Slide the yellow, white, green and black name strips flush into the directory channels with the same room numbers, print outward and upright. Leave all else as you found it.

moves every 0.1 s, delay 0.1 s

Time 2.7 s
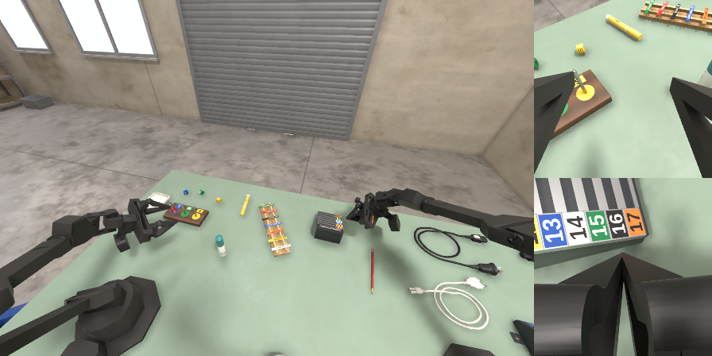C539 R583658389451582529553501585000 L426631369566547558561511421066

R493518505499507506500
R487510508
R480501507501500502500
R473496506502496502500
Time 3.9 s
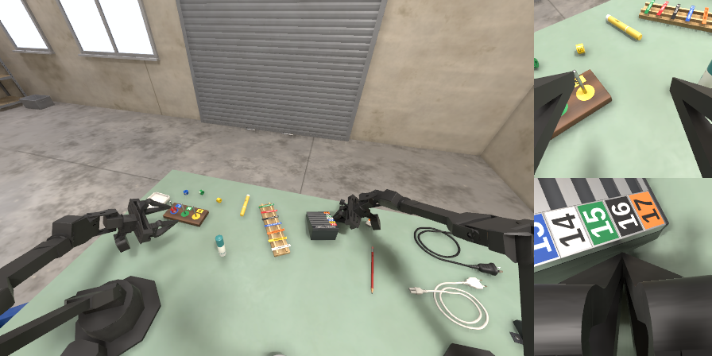C539 R570666394443579521542506591000 L426631369566547558561511421066

hold
hold
hold
R481489497 L503497503503502502500
R482488496 L506497504506506506497
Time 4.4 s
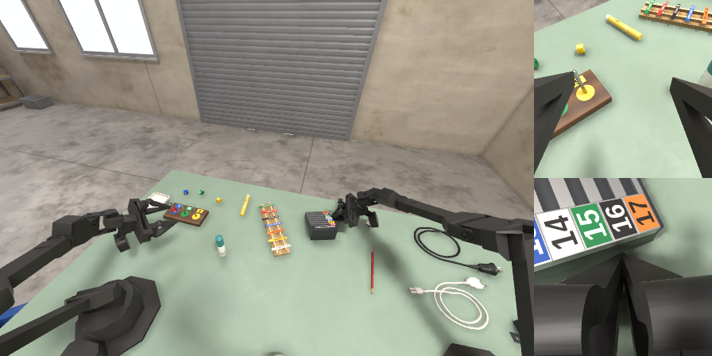C539 R570666395442579520539506592000 L426631369566547558561511421066

R485485495 L515497504511513512500
R487483493 L522495503516520518500
R491479492 L531494503522527523500
R495474490 L537493502526531527495
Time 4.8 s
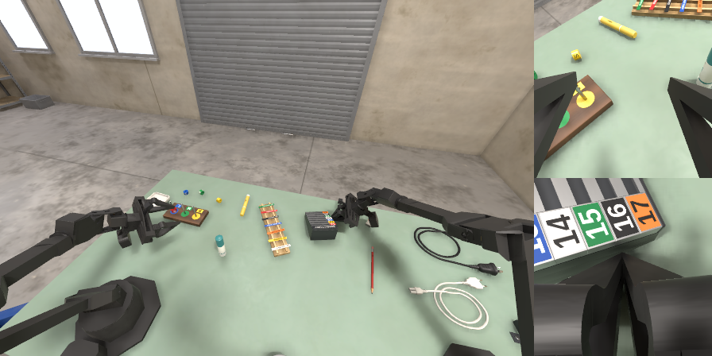C539 R570666395442579519538506592000 L430631369568550554550524417063

R499468491 L542493503529534529500
R504465493504498502500 L544492503530536528497
R508465494 L546490504531537527500
R513465495504500502540 L548489505532538526500
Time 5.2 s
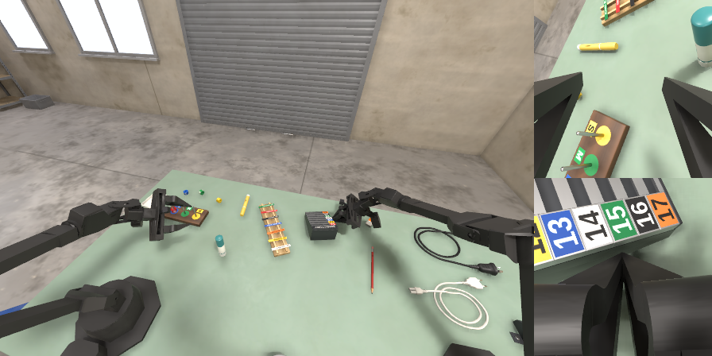C539 R570664391442579517536507593000 L442631368569557544505557418055

R516465495504500502540 L550488504532538524500
R517465495503500502540 L552489504533539523495
R515466494503500501540 L553492504533539522500
R514467494503501501540 L554495504534540521497
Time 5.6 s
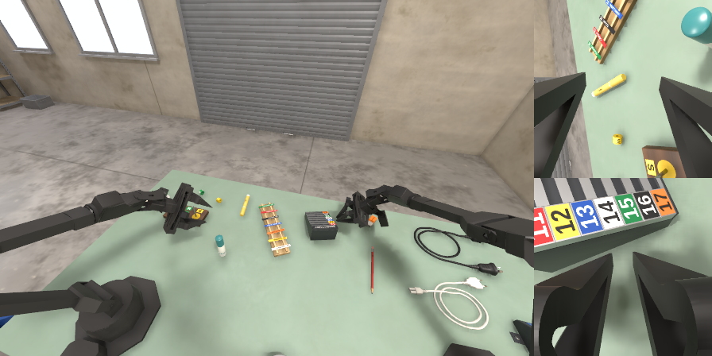C539 R574658389441579517535507593018 L457629368569564534456574449050

R513468494504500501539 L556500504534540519500
R512470495 L557505504534540517500
R511473496503500501500 L558509504534540516500
R510475497 L558511503533541515494
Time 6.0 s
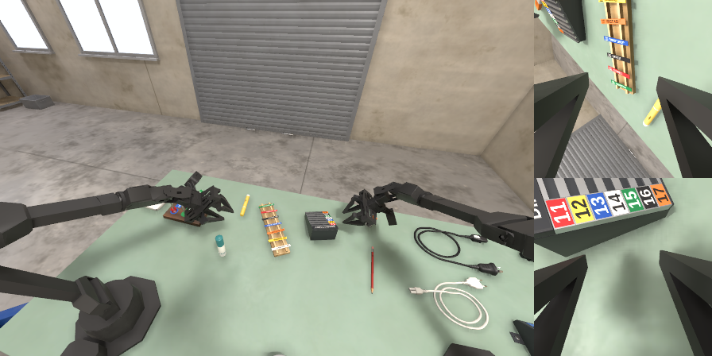C539 R578653386441579517535507593054 L474631368567570527427568503047

R507477498 L555515502533541514500
L551520502533541513496
R502481500 L544526502533540511500
L539529502532539510500
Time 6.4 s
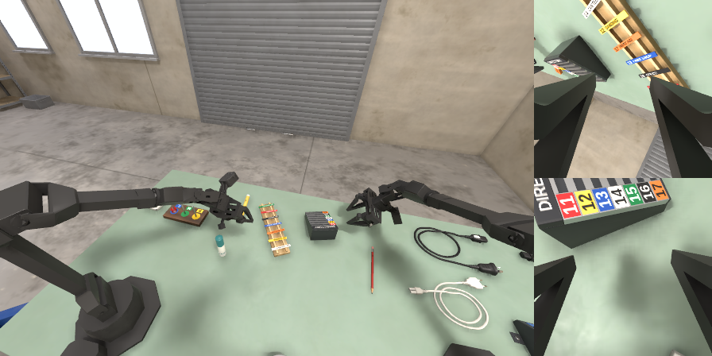C539 R581651385441579516535507593066 L490638368565573521432543559037

L532529502529536508500
R501484501 L527525502525530506497
L520517503519522503500
L515510504513514501500
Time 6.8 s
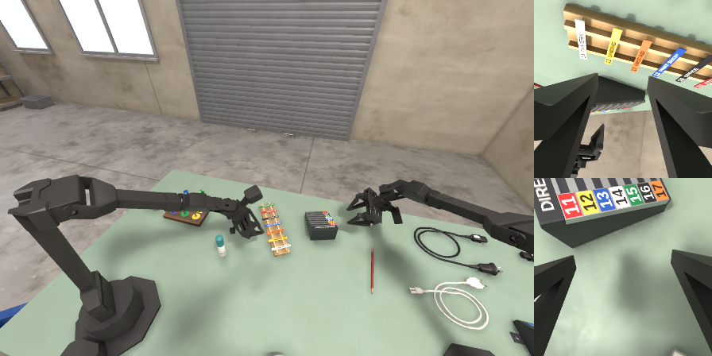C539 R581650385441579516535507593066 L500650368564575517463510592034

L510502504507507500500
hold
hold
hold
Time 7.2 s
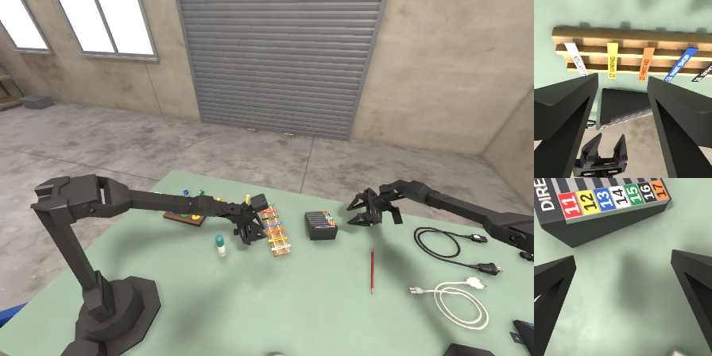C539 R581650385441579516535507593066 L502654368563575517475500597034

L509498501501501497497
L512504499501502497492
L515513498500503496500
L517518497499502496500
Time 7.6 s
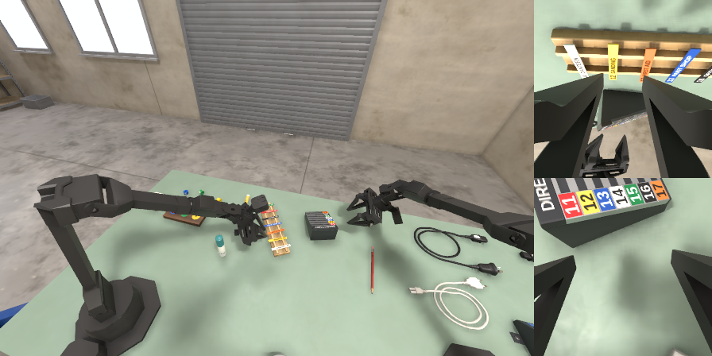C539 R581650385441579516535507593066 L503656368564575516477499597026

L516517499
L514512502
L511504503
hold
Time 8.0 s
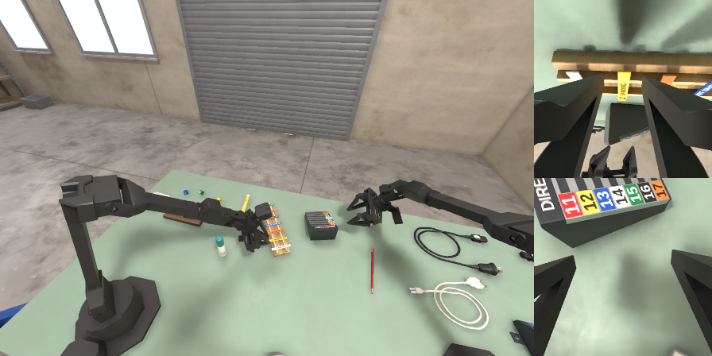C539 R581650385441579516535507593066 L506663366566574513479501598026

hold
hold
L506493502501500498482
hold
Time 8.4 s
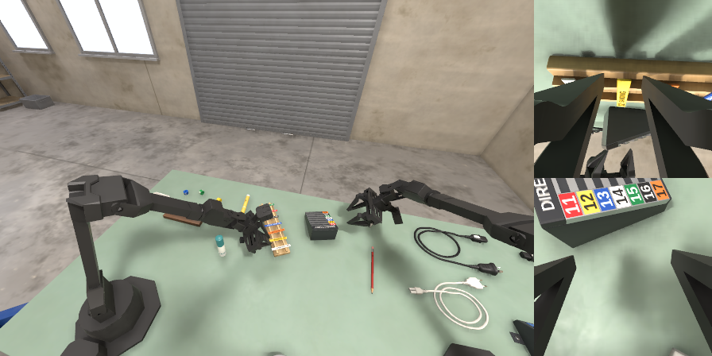C539 R581650385441579516535507593066 L507664367566574513478502598026

hold
hold
L506491502502501498497
L507481501502501497500
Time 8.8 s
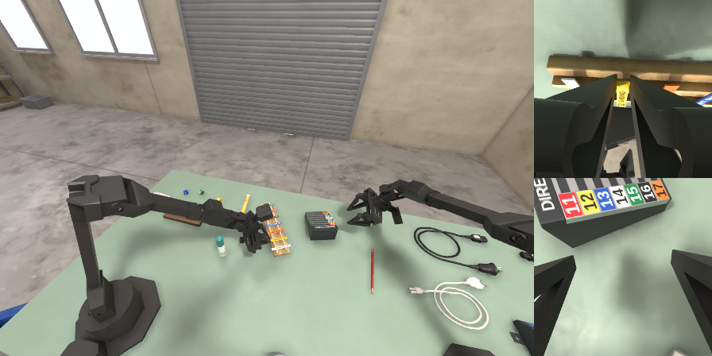C539 R581650385441579516535507593066 L507664367566574513478502597009

L509471501502502496500
L511467505498504496500
L513466511495508496500
L515471520492511496500
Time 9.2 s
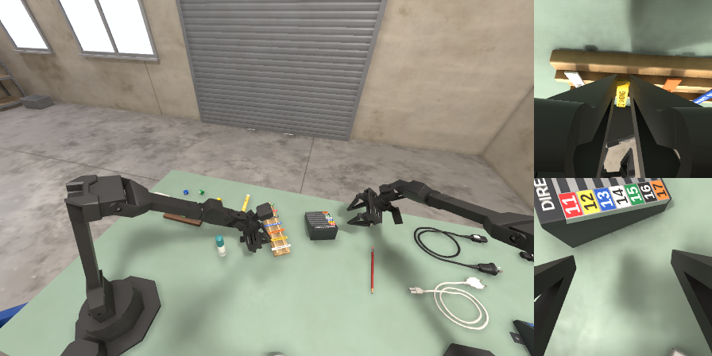C539 R581650385441579516535507593066 L508662366566574511479504598008

L516477528489514496500
L517485530487515496500
L518487530486516496500
L520487529486516496500
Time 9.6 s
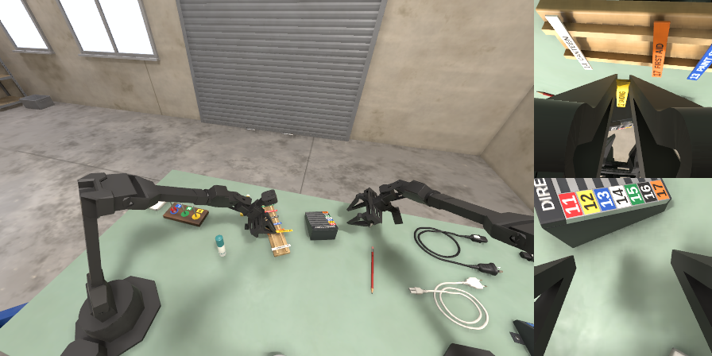C539 R581650385441579516535507593066 L512657372569572493493516598008

L521488527486516496500
L524491519489513496500
L527495511493509497500
L526497506
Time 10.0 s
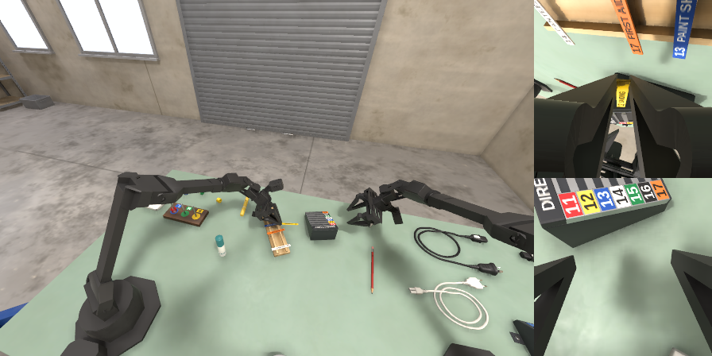C539 R581650385441579516535507593066 L518655380568567470509532594008

L524497503500502498500
L517495501
hold
hold
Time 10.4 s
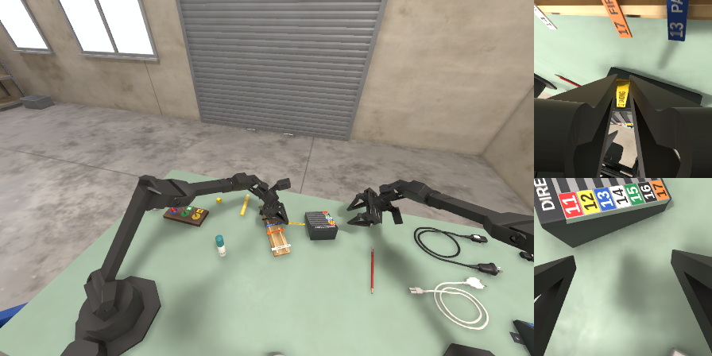C539 R581650385441579516535507593066 L524657381567566465513536593008

L505491503
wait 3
L505489500
L507487498501501498500
L508486498
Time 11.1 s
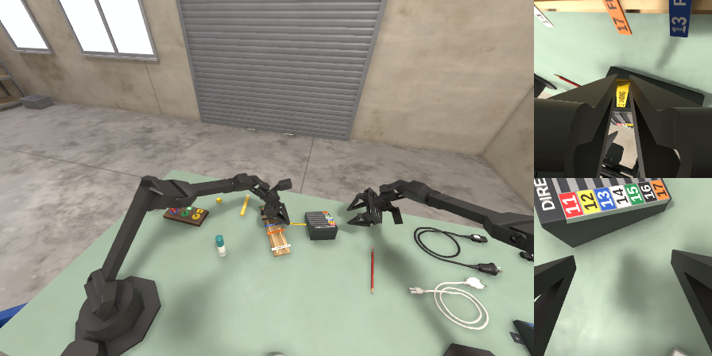C539 R581650385441579516535507593066 L525657381567566465513536593008

L509484499
L508486500501501498500
hold
hold
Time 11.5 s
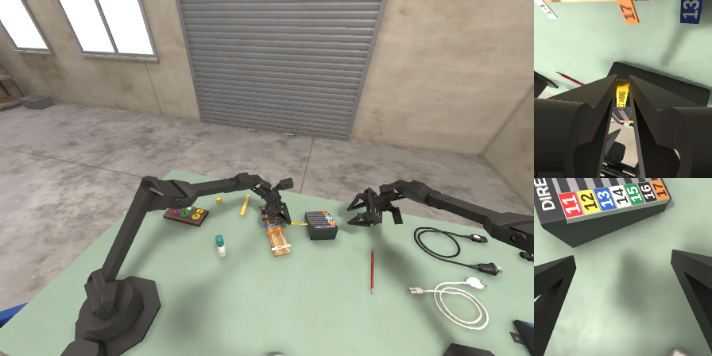C539 R581650385441579516535507593066 L526656381567566465513536592008

hold
hold
L506491502
L509492502
L510492502
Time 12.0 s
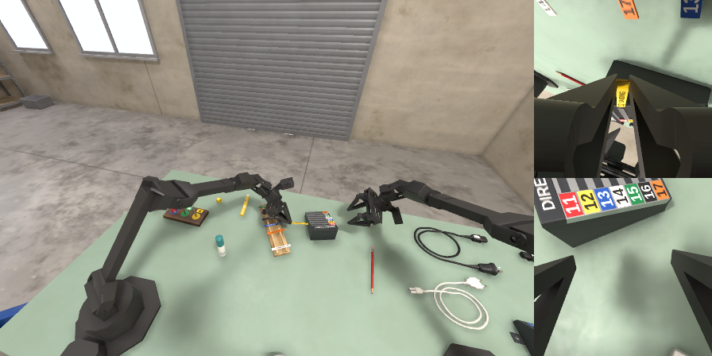C539 R581650385441579516535507593066 L527656381567566465513536592008

L511492501501501498500
L510492500
L509492500
L507492501
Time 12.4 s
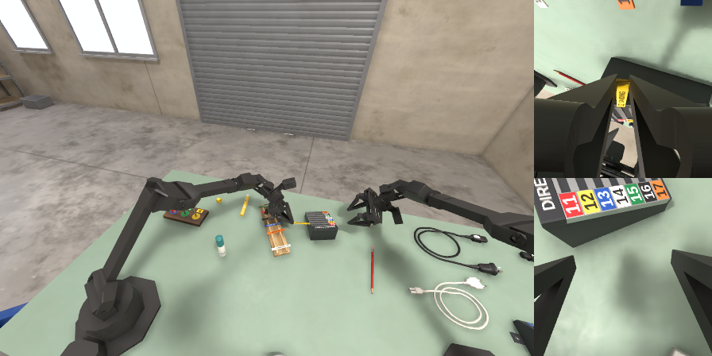C539 R581650385441579516535507593066 L529656381567565464514536592008

L507492502
L507492504501499498500
L508490504501498498500
L507485503502498498500
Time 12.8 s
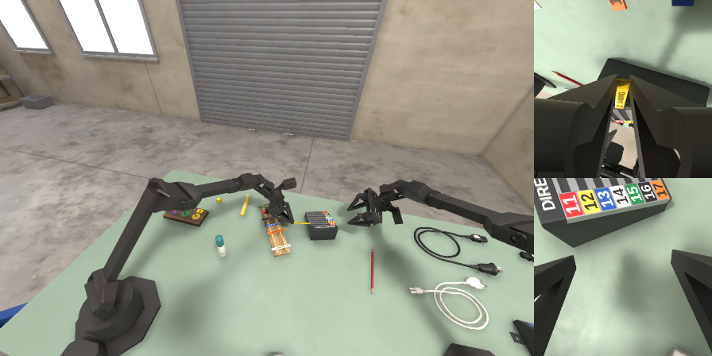C539 R581650385441579516535507593066 L529657382566566464514536592008

L506480501502498497500
L505478500503496498500
L505476498503494499500
L506475497503491500500
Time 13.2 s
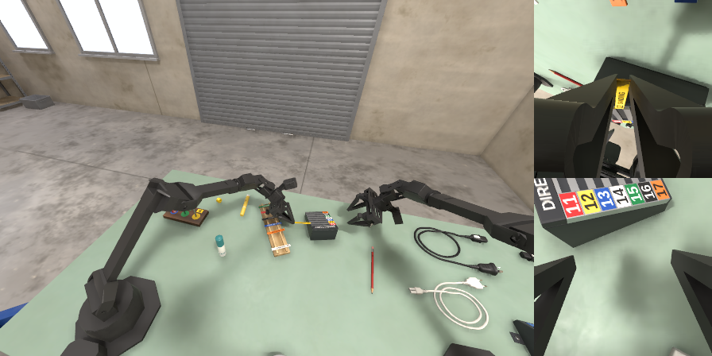C539 R581650385441579516535507593066 L530657382567566466511536592008

L506474497503490500500
L506474498503492498500
hold
hold
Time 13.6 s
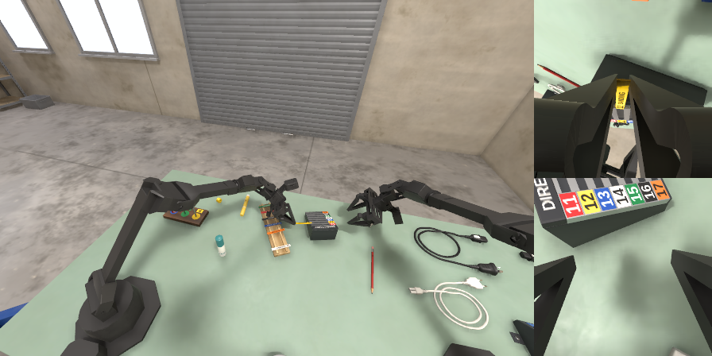C539 R581650385441579516535507593066 L530656381567569472501537593008

hold
L505476499502498497500
L507477498502496498500
L507482498
L508487500502498499500
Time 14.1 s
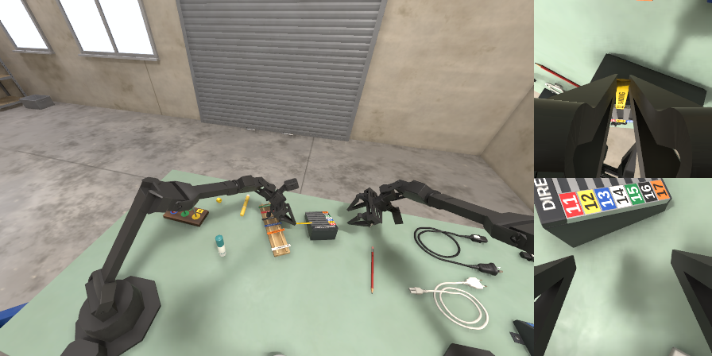C539 R581650385441579516535507593066 L531656380567569473499537593008

L510488500502499498500
L514487500502498499500
L519488500
L522489499
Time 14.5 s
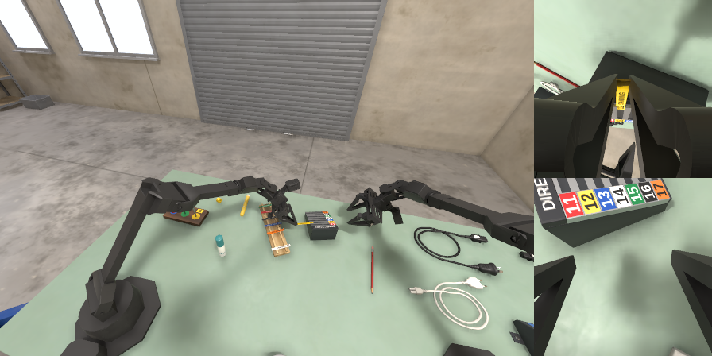C539 R581650385441579516535507593066 L532656380567570475496537593008

L525489500502501498500
L526489500
L525489499501501498500
L522489499
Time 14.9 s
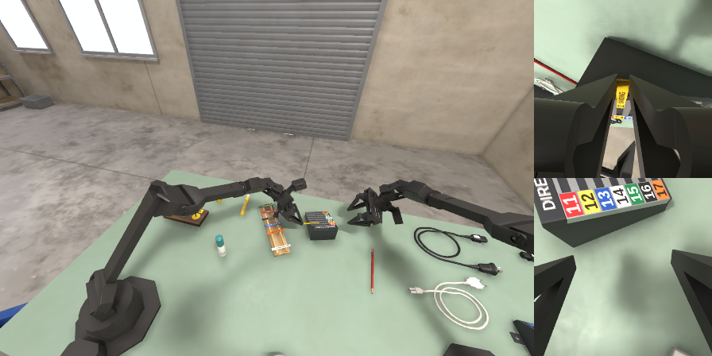C539 R581650385441579516535507593066 L538656380567570476495537593008

L517489498
L512489498
hold
hold
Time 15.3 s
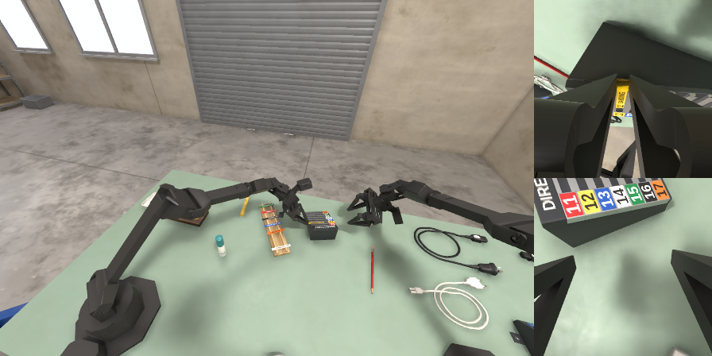C539 R581650385441579516535507593066 L542656380567570476495537593008

hold
L505482499502501497508
L504476500503500495500
L498475501503499492500
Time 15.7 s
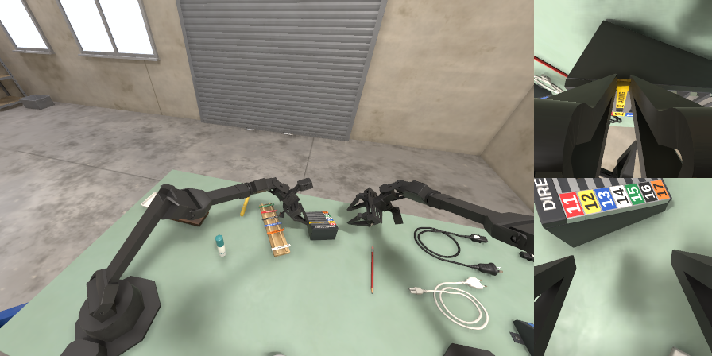C539 R581650385441579516535507593066 L543656380567570476495537593013

L492475503503497489500
L489473504503496487500
L489473507503494486500
L491474506502495487500
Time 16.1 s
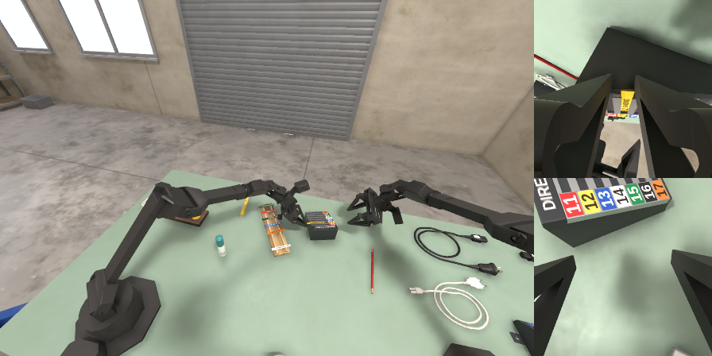C539 R581650385441579516535507593066 L541656379571567477497536593016

L495476504502495489500
L499482502
L502487502501498495492
L505487502501499497500
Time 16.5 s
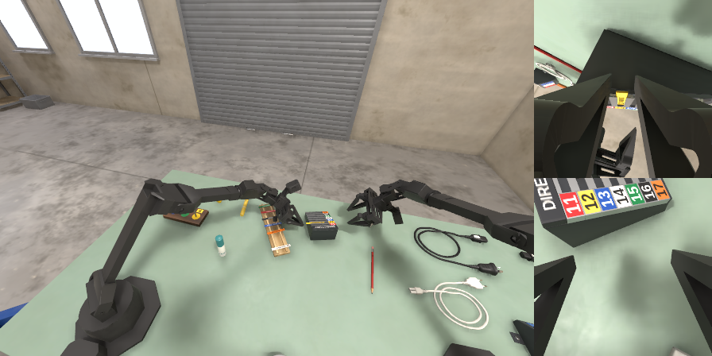C539 R581650385441579516535507593066 L538657380577560480496536593016

L507487502
hold
L507488502
hold
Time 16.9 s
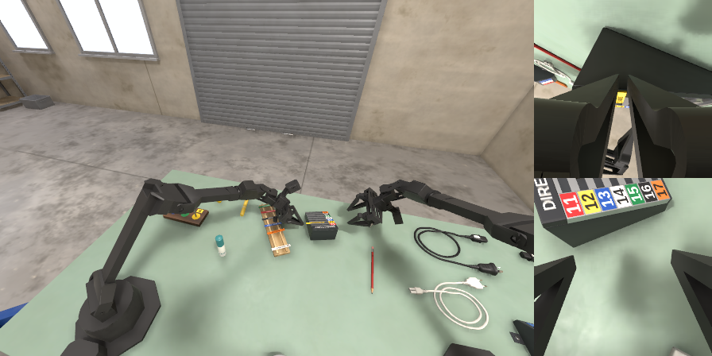C539 R581650385441579516535507593066 L538656380578560481495537593006

hold
hold
L507489501502500498494
L509488500
L511488500
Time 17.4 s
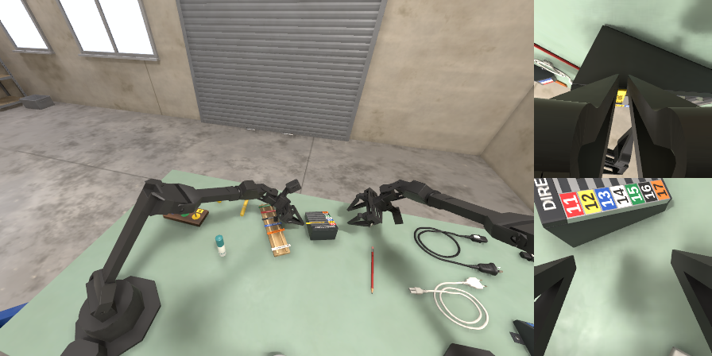C539 R581650385441579516535507593066 L538656380578560481495536593003

L512488499
L515489499
L517489500
L518489500
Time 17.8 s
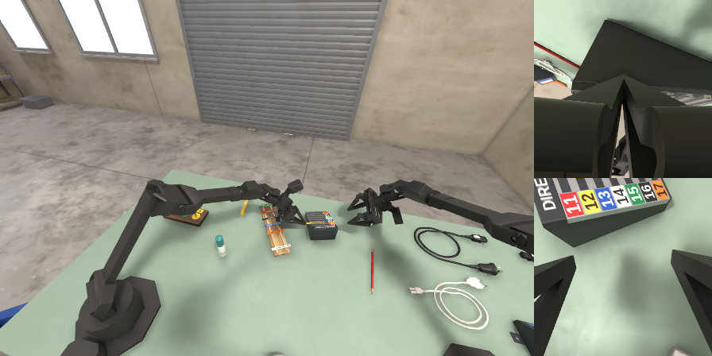C539 R581650385441579516535507593066 L540656380578560481495536593000

L517489499
hold
L510489498
hold
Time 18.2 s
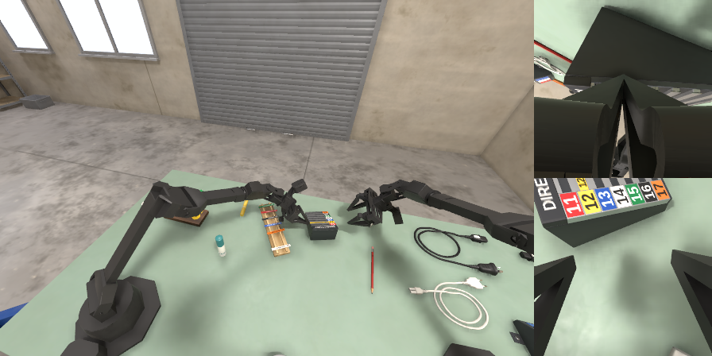C539 R581650385441579516535507593066 L544656380578560482494536593000

hold
L498481499502501497500
L488474500502501497510
L474468499504500499506
L463460498507498500510
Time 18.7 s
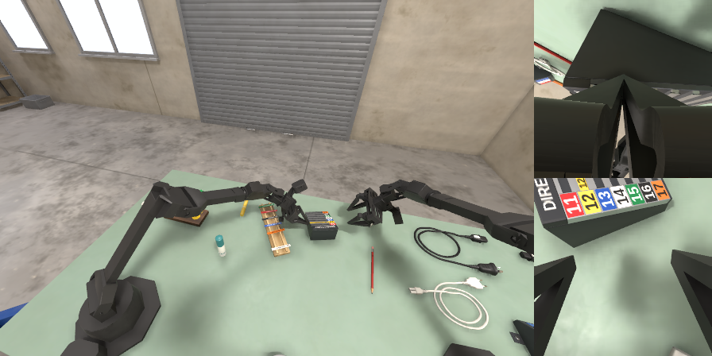C539 R581650385441579516535507593066 L543657380577561481495536593000

L455464488511495503500
L451476474515493506513
L449488461517491509500
L450494453518492510506
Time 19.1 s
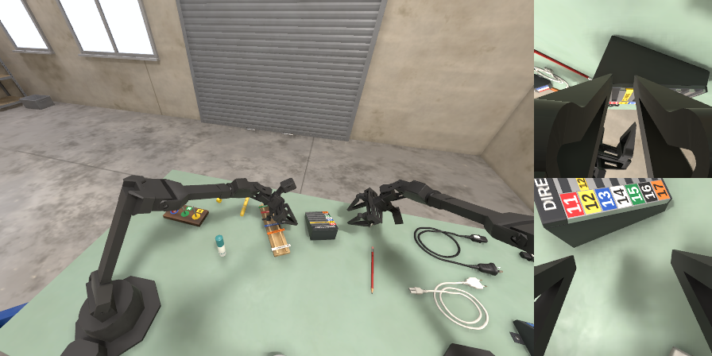C539 R581650385441579516535507593066 L529652377574566488489529595018

L453496454518492510500
L456497461517493509500
L465495473514494507500
L475493483511497504500
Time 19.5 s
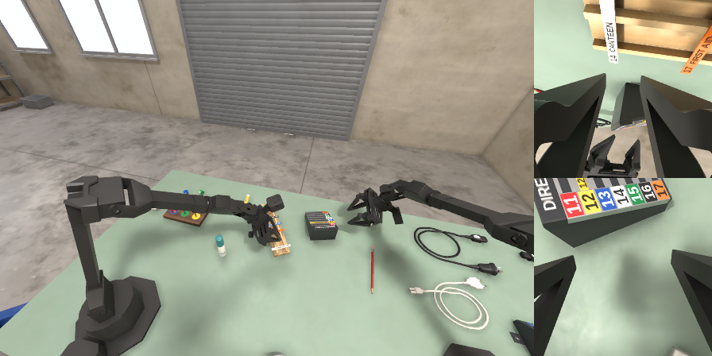C539 R581650385441579516535507593066 L513655362564577507477511597024

L486490492508499501500
L494489497506500499503
hold
hold
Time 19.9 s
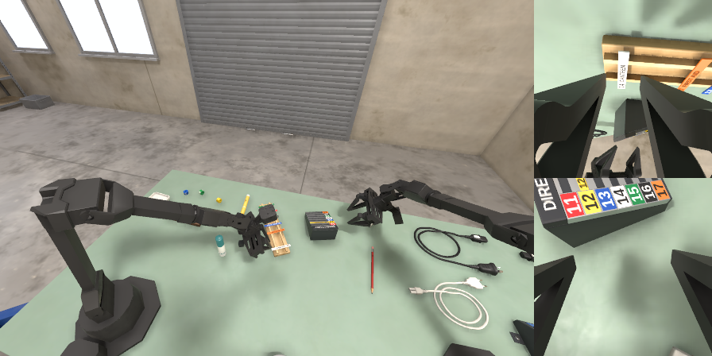C539 R581650385441579516535507593066 L506657357559580515473502596024

hold
L503486501
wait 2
L507493501501500497500
L511500502501500498500
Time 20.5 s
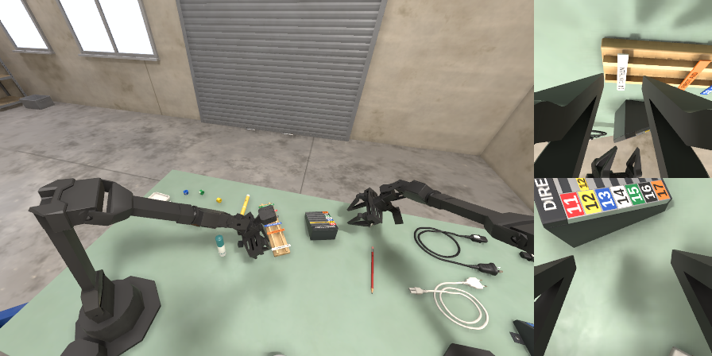C539 R581650385441579516535507593066 L506657357559580515473501596027

L514508503
L516514504500500499500
L516511504
L514507504
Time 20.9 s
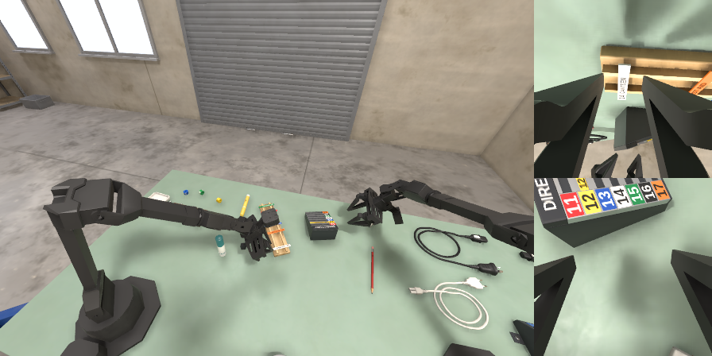C539 R581650385441579516535507593066 L508662358558580515474501596027

hold
hold
hold
hold
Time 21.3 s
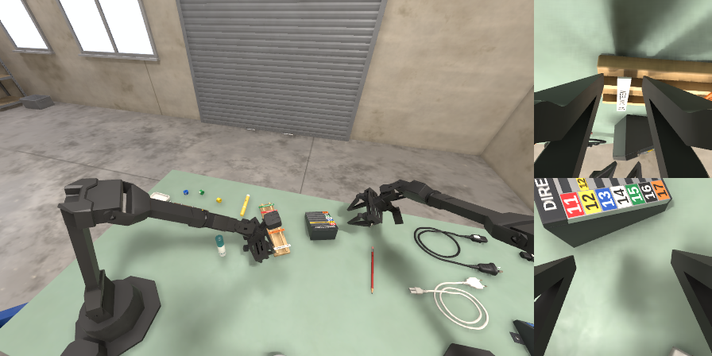C539 R581650385441579516535507593066 L510664358558580514473502596027

L507493502501500497481
hold
hold
hold
hold
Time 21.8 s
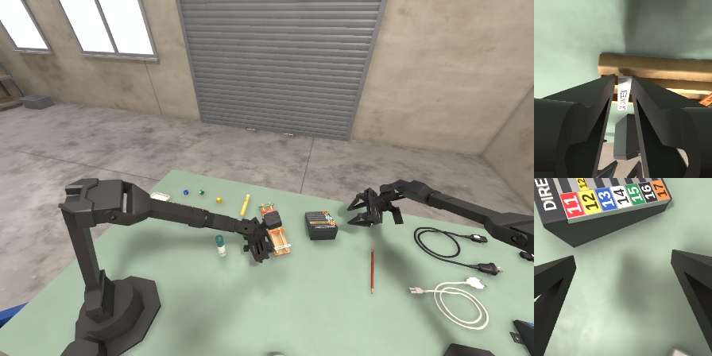C539 R581650385441579516535507593066 L510664358558580514474502596009

L505493503
L505491503502500498497
L506481503
L506471504501501497500
L509468512498504496500
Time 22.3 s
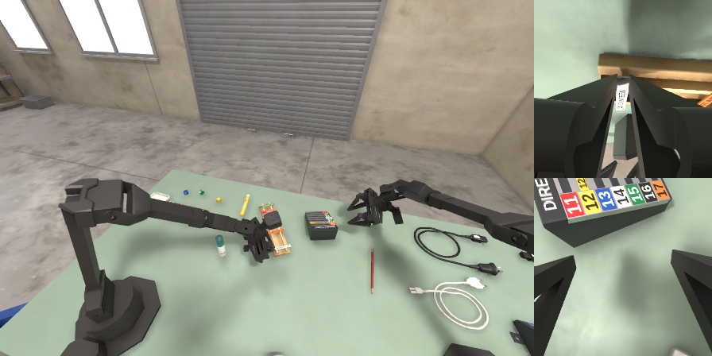C539 R581650385441579516535507593066 L510664358558580514473502596008

L512467524495509496500
L515472539491511494500
L516479549488513494500
L518486553486515494500
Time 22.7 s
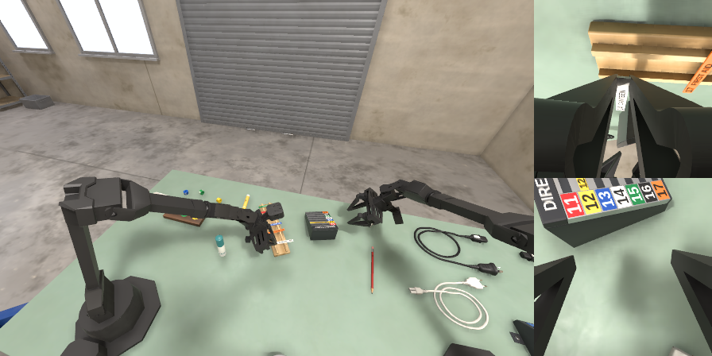C539 R581650385441579516535507593066 L512658362560580505482507598008

L519486554485516493500
L519486554485517493500
L518487551486517493500
L521491539489514495500
